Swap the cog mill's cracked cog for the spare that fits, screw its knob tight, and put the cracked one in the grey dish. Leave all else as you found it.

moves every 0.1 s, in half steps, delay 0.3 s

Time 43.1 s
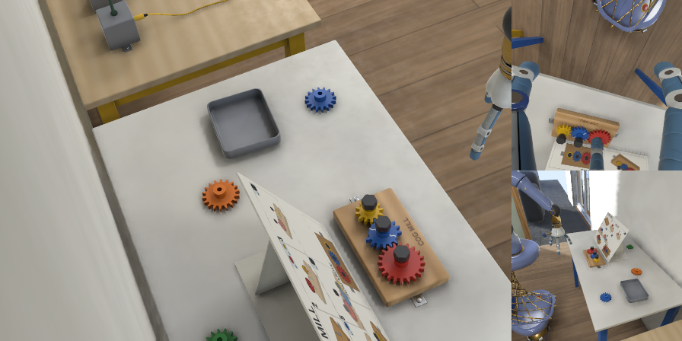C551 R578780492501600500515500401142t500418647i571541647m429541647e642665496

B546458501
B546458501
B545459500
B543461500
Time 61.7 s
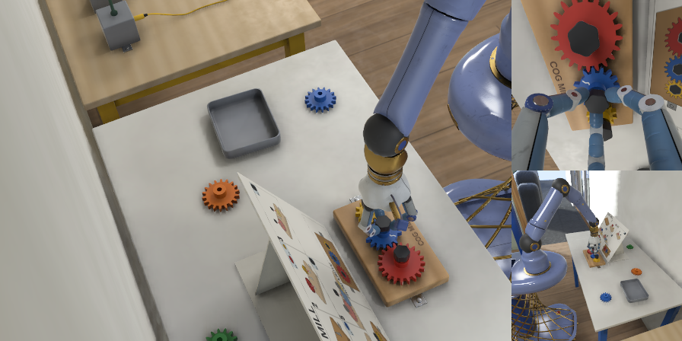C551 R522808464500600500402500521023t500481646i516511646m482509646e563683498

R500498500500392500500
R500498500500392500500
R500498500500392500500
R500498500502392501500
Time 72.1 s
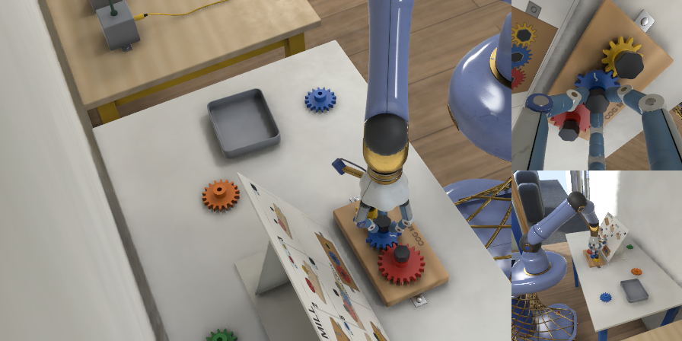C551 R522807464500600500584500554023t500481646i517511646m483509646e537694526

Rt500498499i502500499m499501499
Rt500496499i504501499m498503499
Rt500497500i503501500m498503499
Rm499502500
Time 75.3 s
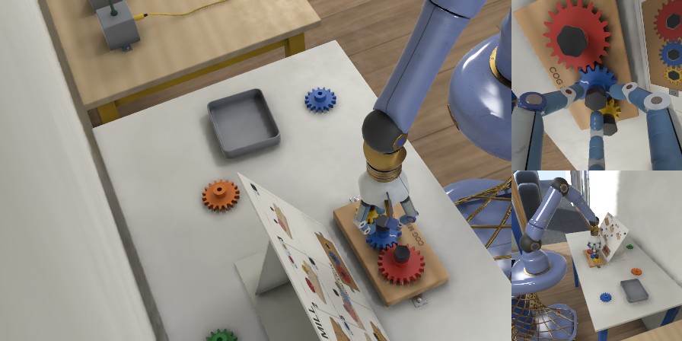C551 R522806464500600500417500555037t500473646i523513646m477513647e565682498

R500500500500608500500
R500502500500610500500
R500504500500610500500
R500504500500608500500e520510477
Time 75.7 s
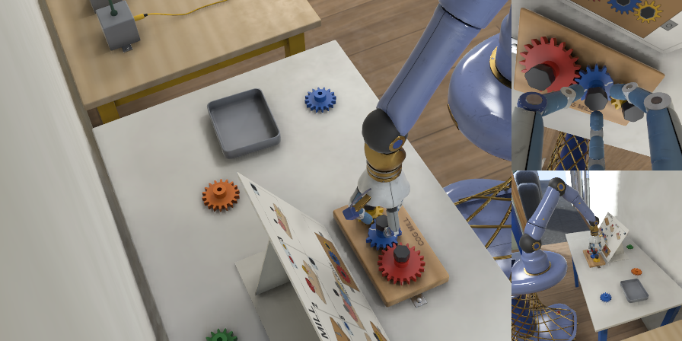C551 R522806464500600500485500599037t500473646i523513646m477513647e570684492

R500504500500594500500t500505500i496498500m505497500
R500502500500566500500
R500502500500538500500t500505500i496498500m505497499
R500502500500516500500t500505500i496497500m505497499e510506488
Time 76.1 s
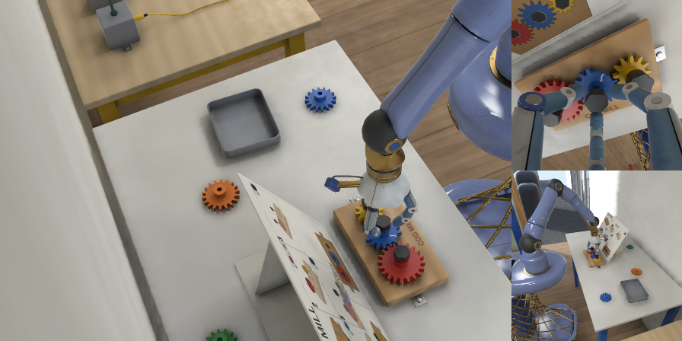C551 R522807464500600500563500577037t500473646i523513646m477513647e574686486

Ri496497500m501500499
Rt500502499i498499499m503498499
Rt500507496i490495495m510493495
R500500500500490500500t500511495i486492492m516490492
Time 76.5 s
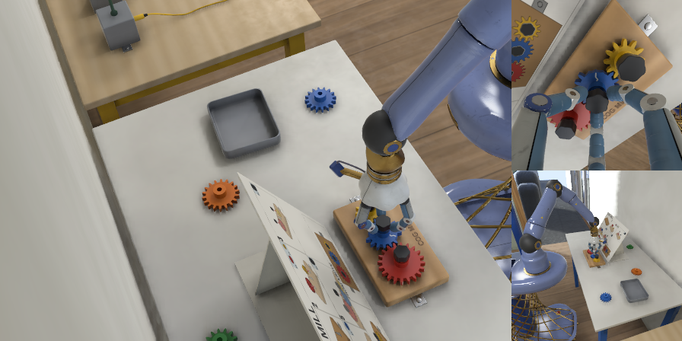C551 R522807464500600500586500552027t500479647i519511647m482511647e577688483

R499500502502468501500
R499498502502442501500
R499498502500414500500i488492494m515492493
R499498502500396500500t500512494i486491492m517492491
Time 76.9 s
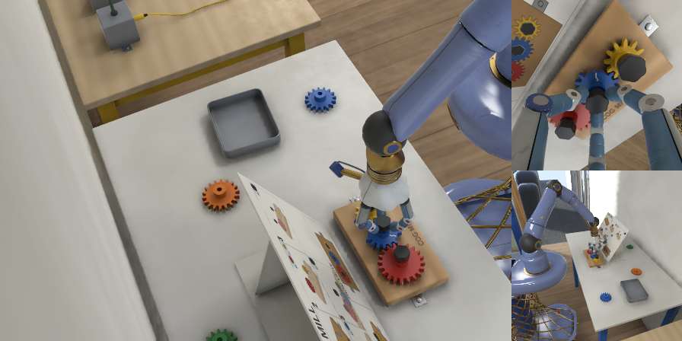C551 R522807464500600500584500554024t500480646i518510646m483510646e577688483

R500498500500392500500t500513494i485490492m519491490
R500498500500392500500t500515493i483489490m521490488
R499498502500392500500i483488490
R499498502500392500500
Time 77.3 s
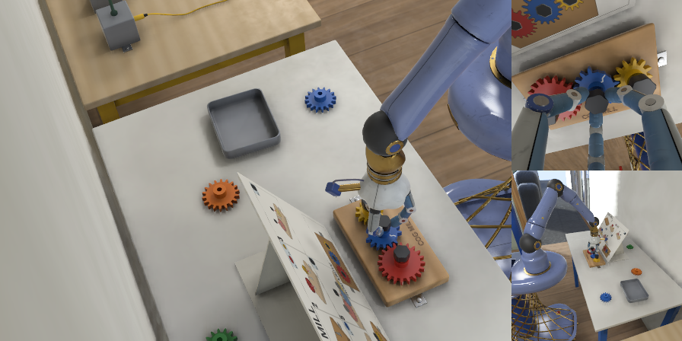C551 R522807464500600500539500592023t500480646i516511646m482509646e573686487

R499498502500392500500
R499498502500392500500
R499498502500392500500
R499498502500392500500
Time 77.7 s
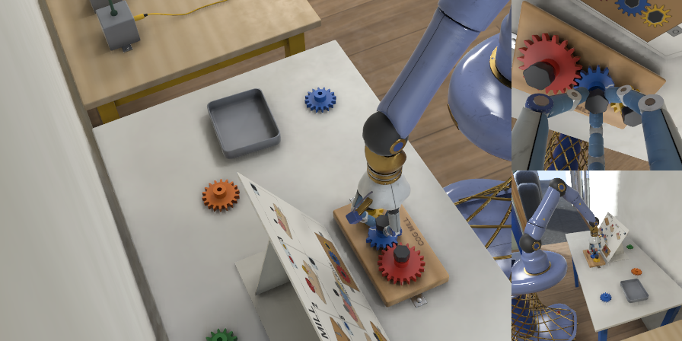C551 R522807464500600500459500591023t500481646i516510646m483509646e568684493

R499498502499392502500
R500498500499392502500
R499496502502392501500
R499498502502392501500
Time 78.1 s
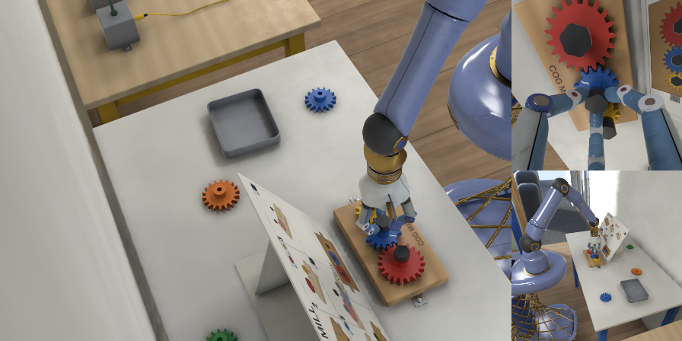C551 R522807464500600500405500532023t500480646i517510646m483509646e563683498

R500498500500392500500
R500496500500392500500
R500498500502392501500
R499498502502392501500
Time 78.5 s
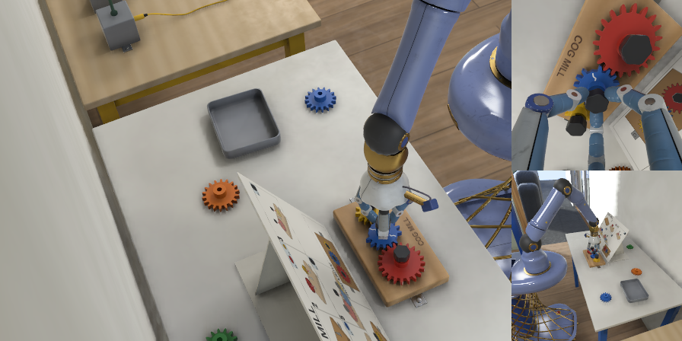C551 R522807464500600500412500452023t500481646i517510646m483509646e558683504

R499496502500392500500
R500498500500392500500
R500498500502392501500
R500496500502392501500
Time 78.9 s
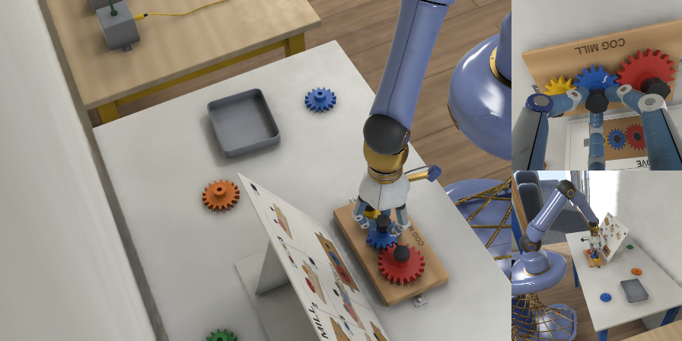C551 R522807464500600500476500403023t500481646i517510646m483509646e553684509

R500498500500392500500
R500498500500392500500
R499496502502392501500
R499496502500392500500
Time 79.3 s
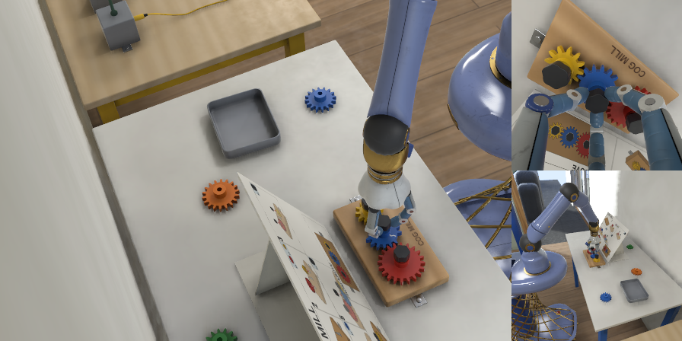C551 R522807464500600500555500417023t500481646i517510646m483510646e548686515

R499498502500392500500
R500496500499392502500
R500496500499392502500
R501496503502402501500
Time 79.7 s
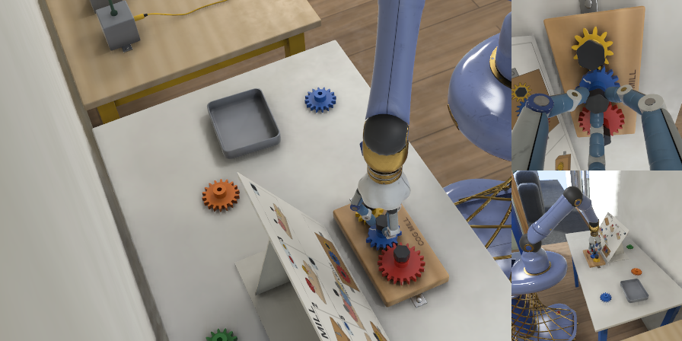C551 R522807464500600500599500484023t500481646i517510646m483510646e542689521

R500496500502424501500e481520521
R500496500500450500500
R499498502500478500500
hold
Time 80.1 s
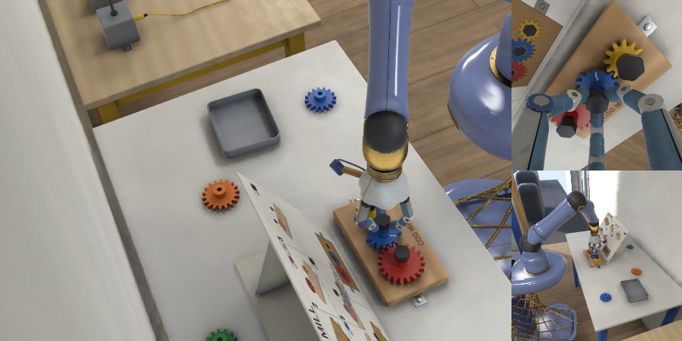C551 R522806464500600500581500559023t500481646i517510646m483510646e538693527

Rt500513494i484490491m517490491
Rt500510495i488492493m513492493
R500494500
R502482501t500512494i486491492m516491492
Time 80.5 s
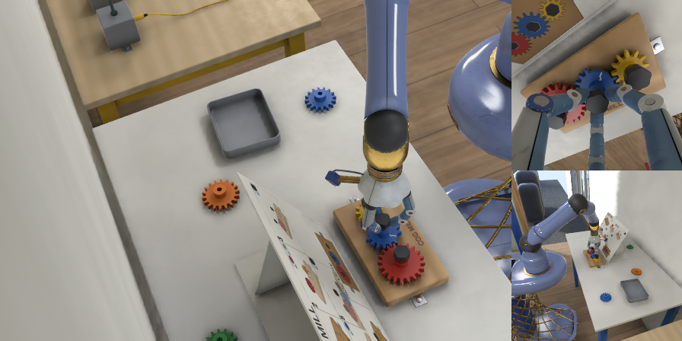C551 R522806464500600500565500576023t500481646i517510646m483510646e536695529

R497472512500508500500t500511496i488493494m514493494
R486470536500524500500
R476476563498544499500
R466488585498566499500t500510495i487493494m513491493
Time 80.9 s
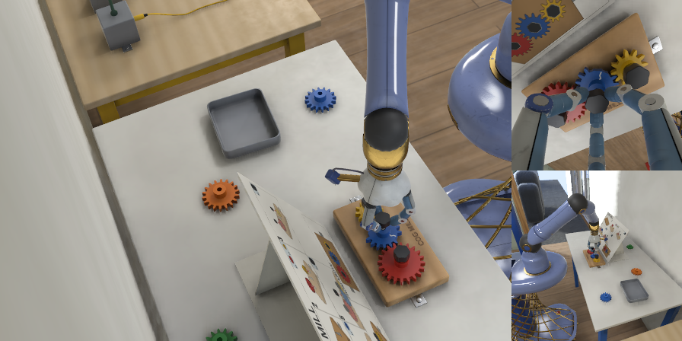C551 R522804464500600500565500576023t500481646i517509646m483510646e536694529

R462496599501582498500t500511494i486493493m514491492
R460500603501586498500t500513494i484492492m516490491
R460506603500586500500t500514493i482490490m518489489
R461516601500586500500t500515493i481490490m519488489
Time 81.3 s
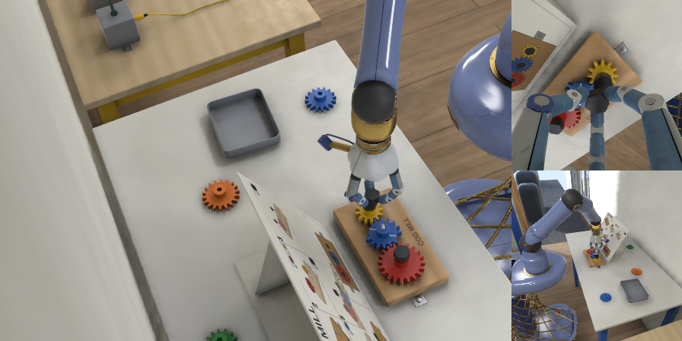C551 R517799477500600499586501551023t500481646i518510646m483510646e541688538

R466536585500584500500
R474564562500584500500
R484578535500572500500
R493572515500546500500
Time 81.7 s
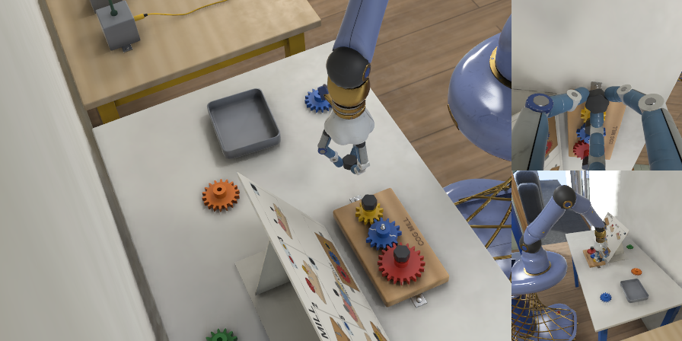C551 R508801499500600499599500487023t500481646i517510646m483510646e546683546

R501556503500524500500t500508496i490494495m511494495
R501536498t500501500i499499500m501499500
R501520498t500499500i501500500m499500500
Rt500499500i501501500m499501500
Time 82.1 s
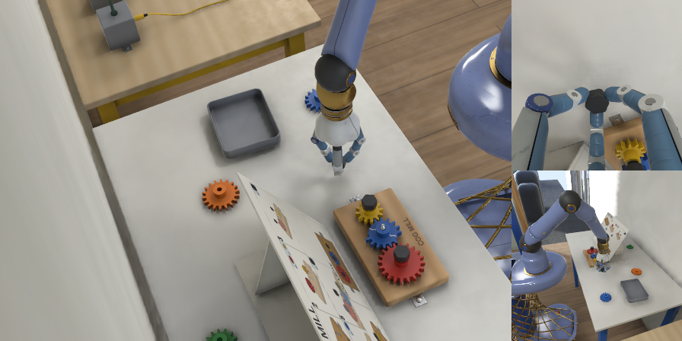C551 R504816508500600499580499440023t500481646i517510646m483510646e540689544

Rt500498500i501501500m498501500
Rt500498500i502502500
Rt500493500i506504500m494504500
R500500500i505503500
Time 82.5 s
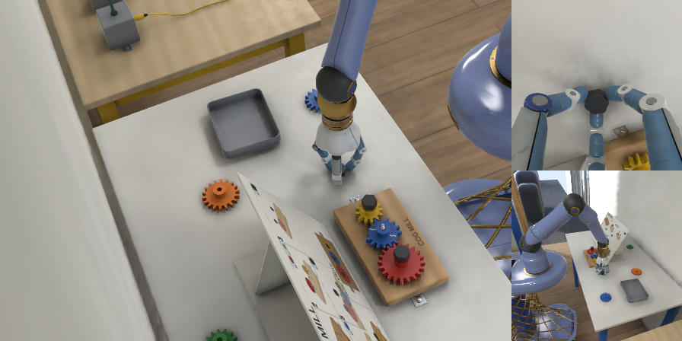C551 R505821508500600499577500436026t500479646i519510646m482510647e538692542

hold
R500498500i502501500
R500488500
R500472500500502500500t500502500i499499500m501499500
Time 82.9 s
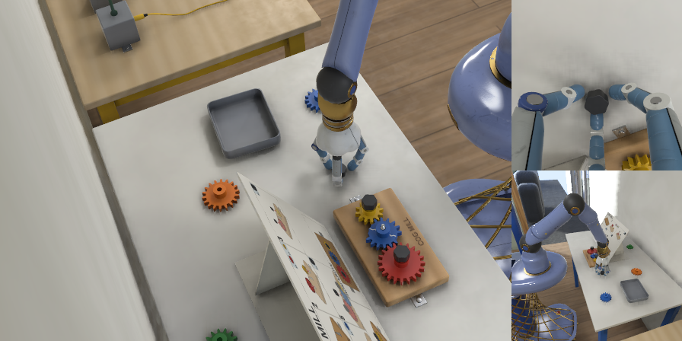C551 R505821508500600500577500437037t500473646i523513646m477513647e538692542

R500448500500510500500t500503499i496497499m505497498
R503428495500522500500t500501500i499500500m501499500
R513418473501544498500t500504499i495497498m506497498
R524420441501564498500t500499501i501501501m499501501
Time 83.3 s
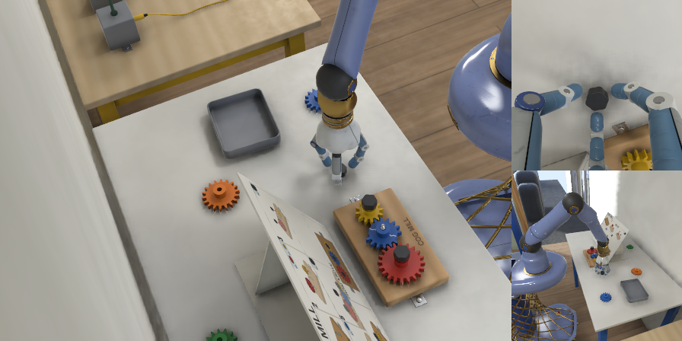C551 R505819508500600500577500436041t500472646i525514646m475514647e539690542

R533448412498574499500t500499501
R540478395498576499500
R542494387498574499500
R545500386498572499500m499500500
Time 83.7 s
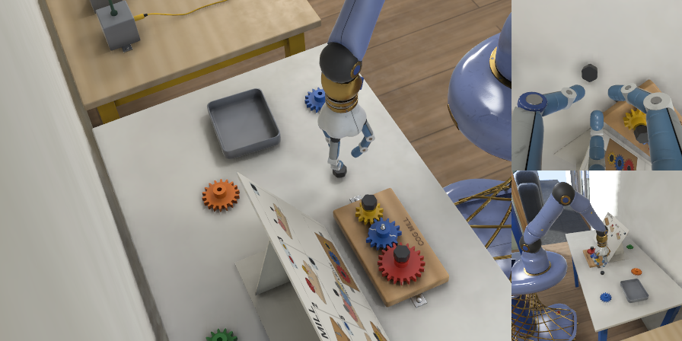C551 R507802502499600500553500415033t500475646i521512645m480512646e550680539

R545508391498562499500
R540520402498546499500
R524540437498524499500
R508554477t500503500i498499500m502499500
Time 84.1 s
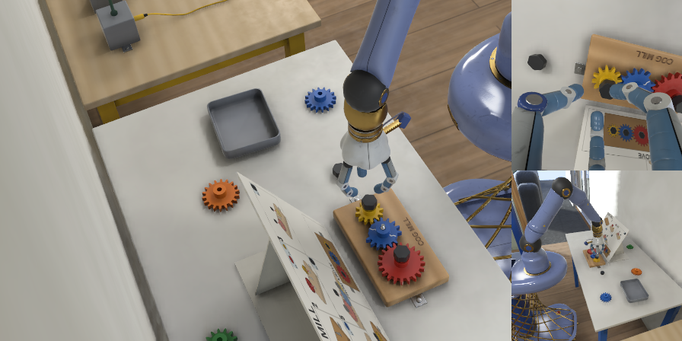C551 R516799478499600500500500400037t500473647i523513647m477514647e554679522

R499550497t500505500i495497500m504497500
R501536503t500505500m504497500
R502518501t500505500i495497500m505497500
Rt500505500i495497500m505498500
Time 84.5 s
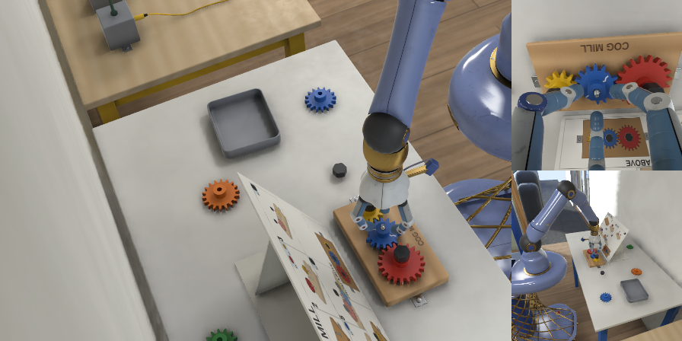C551 R522807464500600501478501402037t500474647i523513647m477513647e552685510

Rt500503499i497498499m503499499
Rt500507497i491495496m509495496
R500498500t500512494i484491491m516491491
R500488500t500515493i481489489m519489489
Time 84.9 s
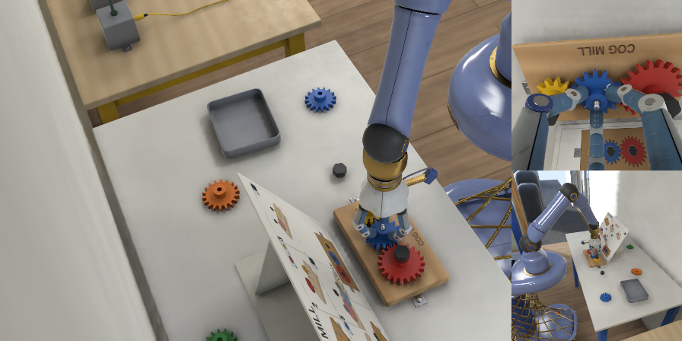C551 R522812464500600500478500402024t500480647i517510647m482510647e550687508

R500476500t500515493i481489488
R499460502
R498446503
R485438519
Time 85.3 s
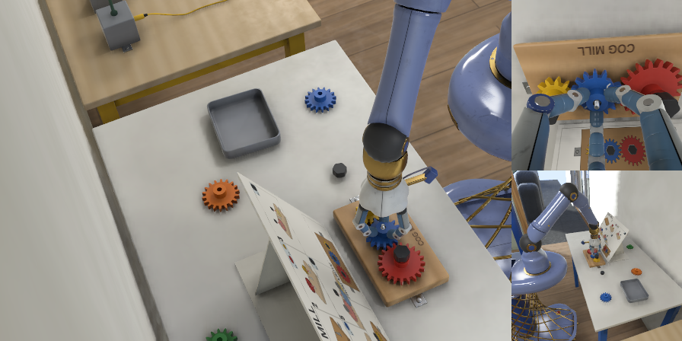C551 R522811464500600500479500402020t500482646i516509646m484509646e551686509

R467438543500502500500
R448458566500504500500
R432484582500506500500
R426498588501508498500
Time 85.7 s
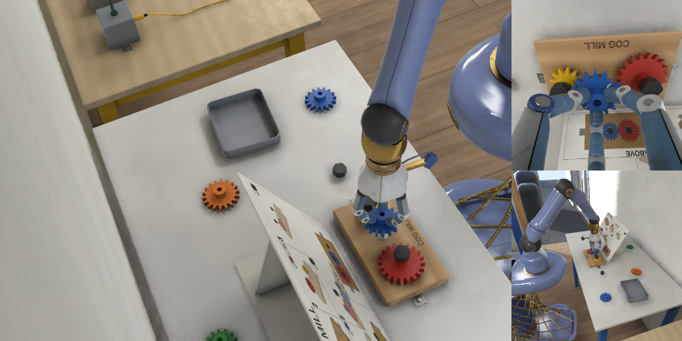C551 R520800466500600500479500402020t500482646i516509646m484508646e555681514

R427500591501512498500
R427500591502514501500
R427500591502514501500
R427500591502514501500
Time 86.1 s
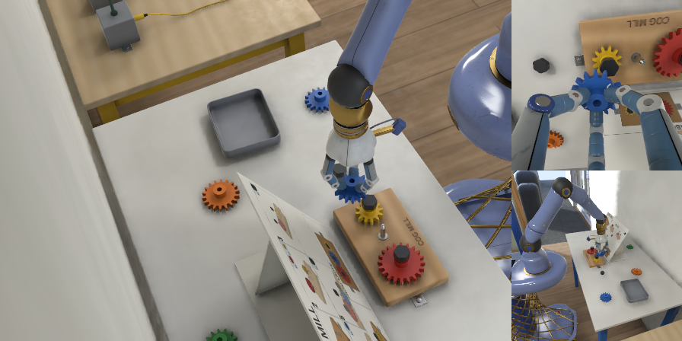C551 R507795482500600499474499403020t500482646i516509646m484508646e553679524

R426500592502514501500
R427500591499514502500
R427500591499514502500
R427500591502512501500
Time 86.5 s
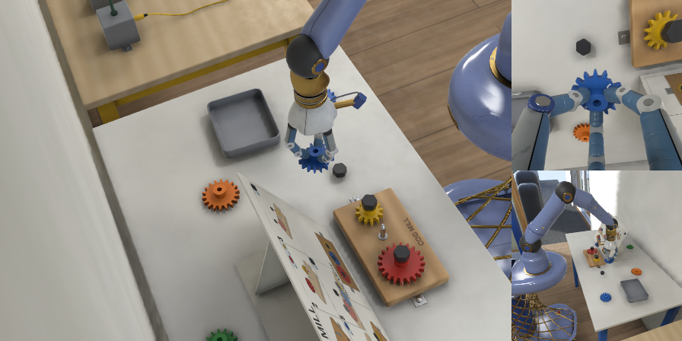C551 R491795502500600500464500407020t500482646i516509646m484508646e547682533

R427502591502512501500
R427508591502514501500
R429516587501514503500
R435530577501514503500i481488489m519491490
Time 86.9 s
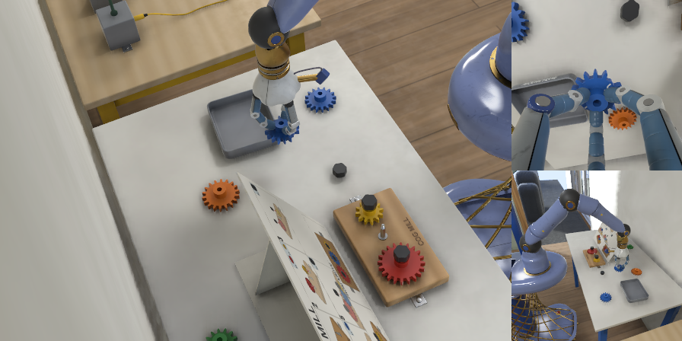C551 R475795522501600500455500411020t500482646i516509646m484508646e541689541

R446544565501512503500
R468548539502510501500
R485542516
R496524502501502503500
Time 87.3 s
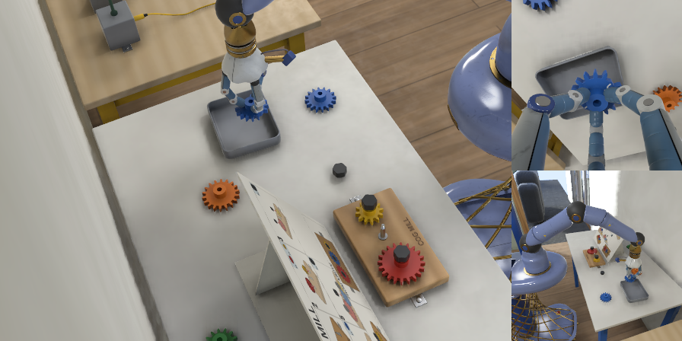C551 R459799541501600500446500416020t500482646i516509646m484508646e532700549

hold
hold
hold
hold
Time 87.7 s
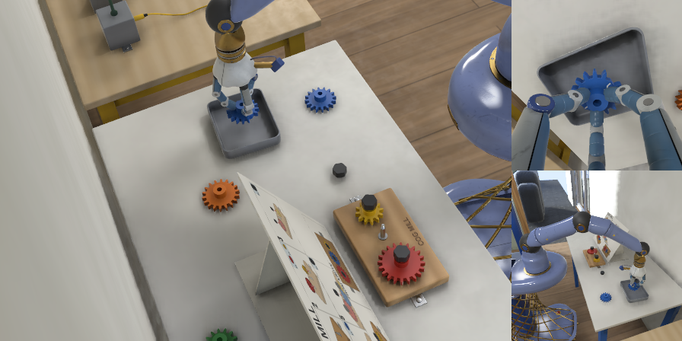C551 R455808546500600500442500418020t500482646i516509646m485509646e528708551

hold
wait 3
R501512498
R500526500
R500538500
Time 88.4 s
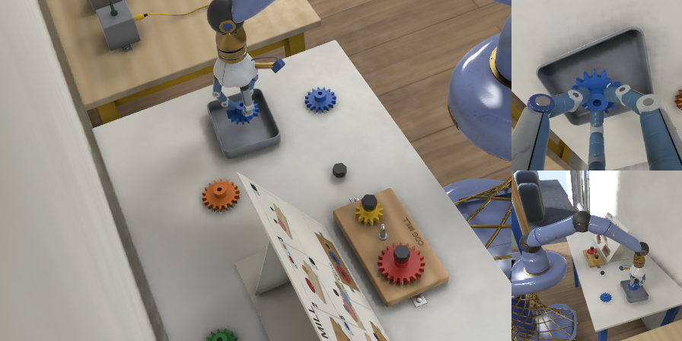C551 R455808546500600500442500418020t500482646i516509646m485509646e528708550

R500542500t500511495i485491492m513493493
R500532500t500504499i495497498m505498498
R500522500t500499500i501500500m499500500
R500510500t500499500i501501500m499501500
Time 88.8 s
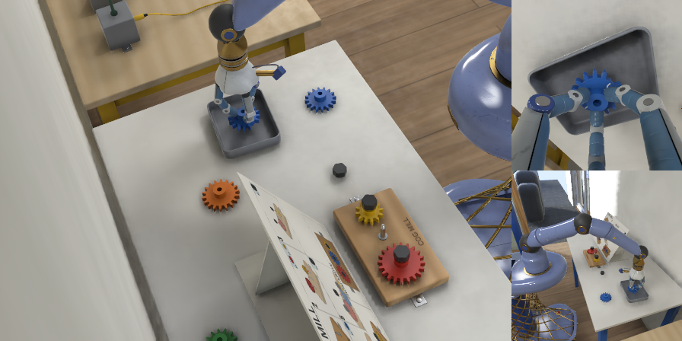C551 R455814546500600500442500418020t500482646i516509646m485509646e527711550

Rt500498500i501501500m499501500
Rt500498500i501501500m498501500
Rt500494500i505503500m495503500
Rt500492500i507504500m493504500
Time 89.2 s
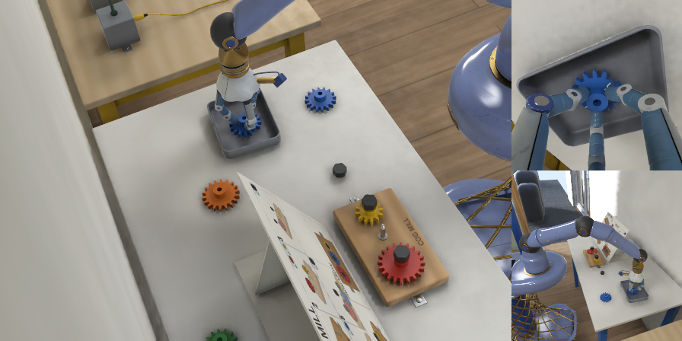C551 R455818546500600500442500418024t500480646i518510647m483510646e525714550

hold
R500492500t500497500i502502500
R500476500t500498500i502502500m497502500
R503454499
R508430503
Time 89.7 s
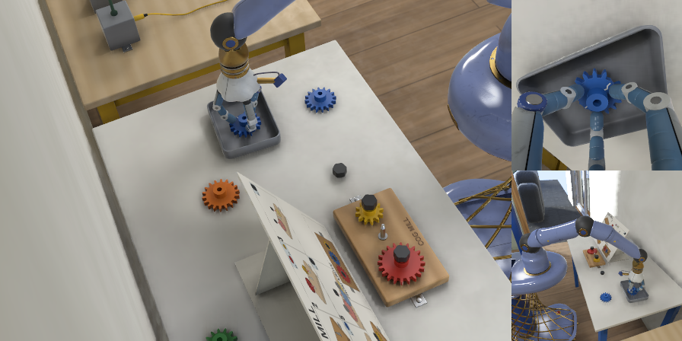C551 R455818546500600500442500418038t500472646i524513647m477513646e525714550

R525422509t500499500i501500500
R558432521499496497500
R586452529499494497500
R601476535500494500500e567424529
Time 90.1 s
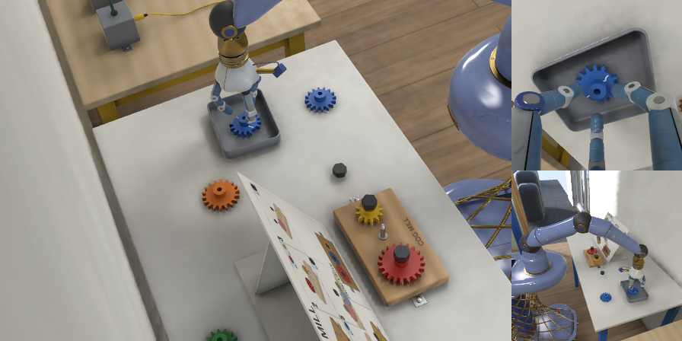C551 R455808546499600500442500418043t500471646i526515647m474515646e528708551

R605494537501494498500
R606504538499494497500
R600516534499494497500
R589532529499496497500
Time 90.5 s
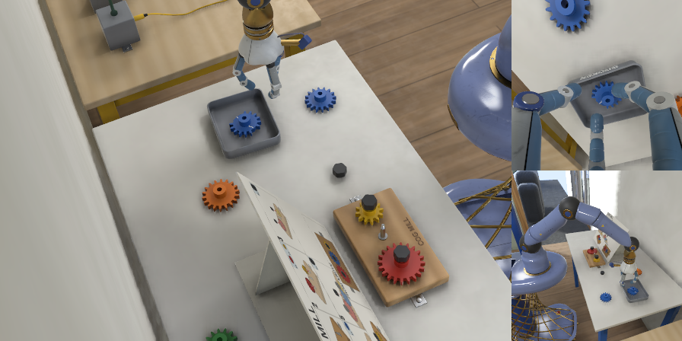C551 R472798552499600500445499417044t500470646i526515647m474515646e541690555

R564542523499496497500
R533542512499496497500
R512532503
R504516501
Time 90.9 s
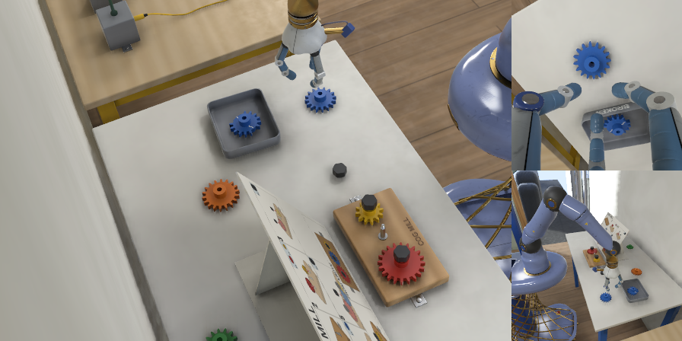C551 R493801559499600500448499415044t500470646i526515647m474515646e552681559

hold
hold
hold
R498512499i499500500
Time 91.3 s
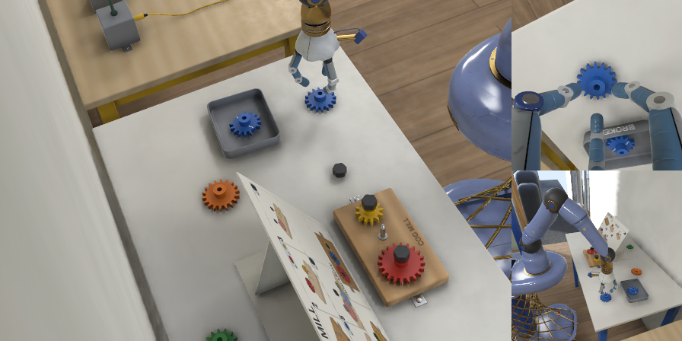C551 R498808561500600500450500414044t500470646i526515647m474515646e551683560

R497524498t500505499i493496498m505497499
R497534501t500502500i498499500m501499500
R499538502t500503499i496498499m503498499
R500532500502498501500t500507498i491495497m509495497
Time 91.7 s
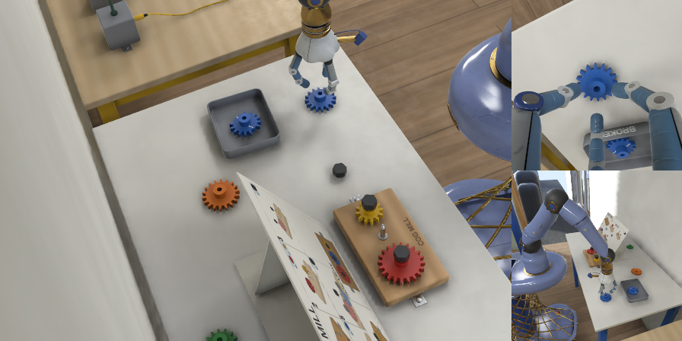C551 R498810561500600500450500414043t500470646i526515647m474515646e550684561

R498524499t500504501i497498501m503498501
R501512498t500508501i498499501m506497501
Rt500502501i504502502m500500502
Rt500504500m503498500
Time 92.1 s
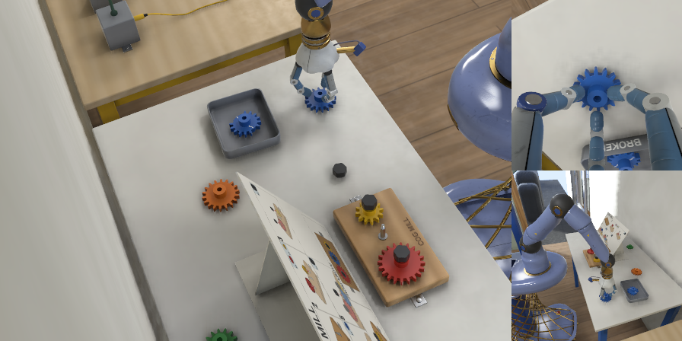C551 R498817561500600500450500413029t500476645i518511645m481511644e545688561

R500500500t500503499i496498499m503498499
R500498500t500507497i489494496m509495496
R500480500m508495496
R500460500t500507497m509494496
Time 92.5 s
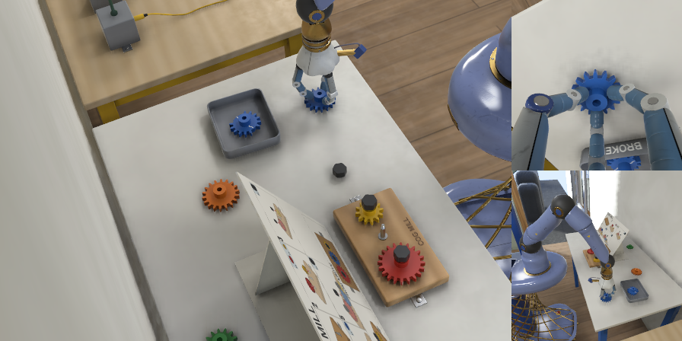C551 R498818561500600500450500413026t500480647i520512647m482510646e545689561

R503432495t500508496i490495495m511493494
R505412484498496499500t500510496i488493494m513492493
R512412453498492499500t500510495
R519428424500490500500t500512494i486492492m515490491
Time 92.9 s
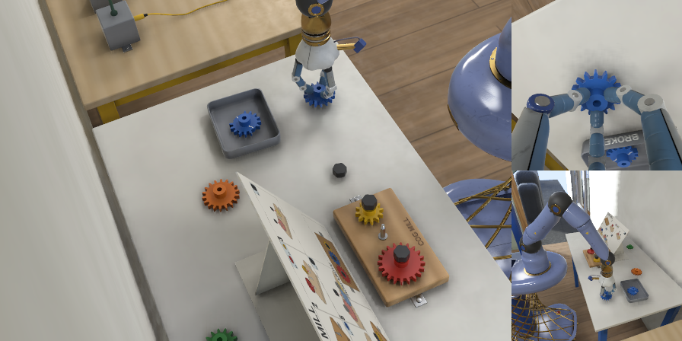C551 R498812561500600500450500413021t500482646i516509646m484510646e547686560

R524458401500490500500t500513494i484491491m517489490
R528484387498488499500i483491490m518489489
R529498383499488497500t500513494
R530500381499490497500t500511495i486493493m515490492
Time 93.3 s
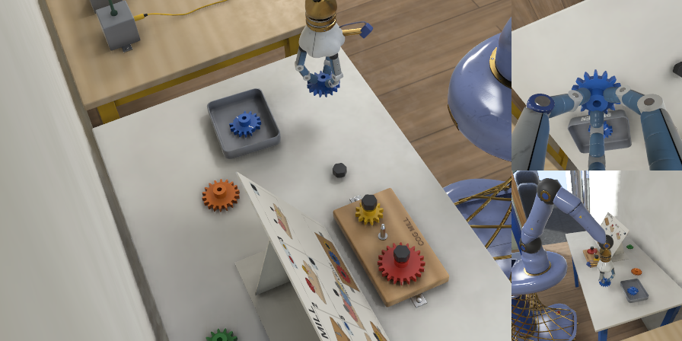C551 R501795548499600500455500410020t500483645i516509645m484510645e558676554

R531500382498490499500t500510496i489494494m513492493
R530498384499488502500
R530498384500488500500t500512494i487493493m515490491
R531500382498488499500t500510495i488494494m513491493
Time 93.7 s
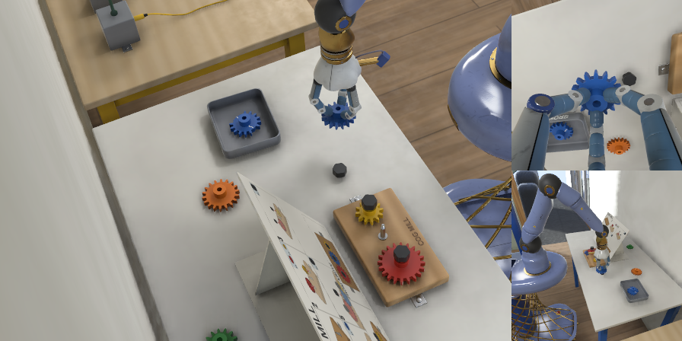C551 R507795523500600501463501407020t500483645i515509645m484509645e560673544

R531500382498488499500t500512494i486493493m515490491
R530500384497490501500t500513494i485492492m517489490
R530500384497490501500t500514493i484491491m518489489
R529500385498492499500
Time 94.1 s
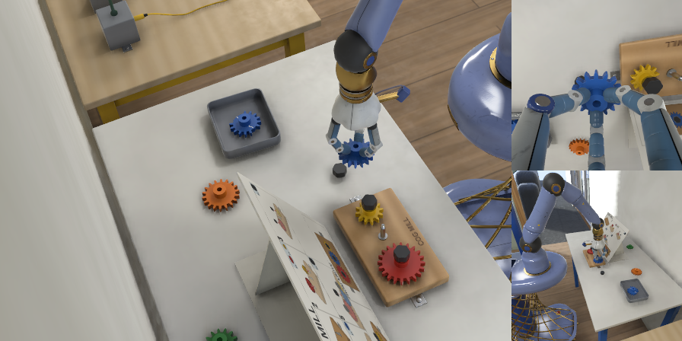C551 R514794497500600501471501404020t500482646i515509645m484509646e560673533

R525510399498494499500t500511494i487493493m515490491
R521520420t500513494i485492492m517489490
R512528455t500514493i484491491m518489489
R505530484
